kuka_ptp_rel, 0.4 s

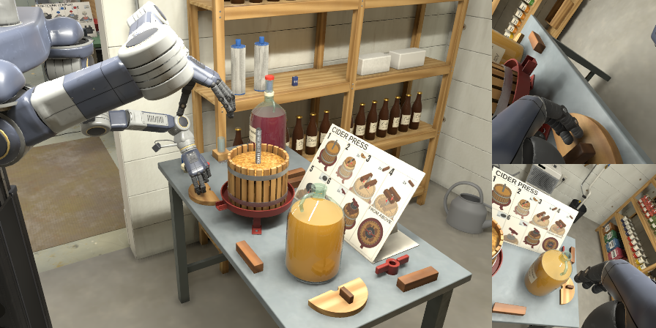R joints 4 114 -83 97 -102 96 -88, 423 64 1232, 0 0 -100, 100 0 0, 96, tips 15 -12 123, 21 106 124, 4 106 125, -13 107 122, -28 104 102. L joints 89 43 -78 53 83 -72 -121, 382 470 789, 20 12 -97, -33 94 5, 34, tips 15 -22 124, 24 -71 125, 6 -72 125, -10 -40 66, -21 -39 59. Torso joints 687. Base. Camera 436 -946 1604, 7 89 -46, 100 -8 0

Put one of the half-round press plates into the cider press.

L: GRIP(22.8)
L: SET_thumb({thumb_x 0.0, thumb_y -5.6, thumb_z -0.1})
L: SET_index({index_x -0.1, index_y 5.9, index_z 0.1})
L: SET_middle({middle_x -0.2, middle_y 5.9, middle_z -0.1})
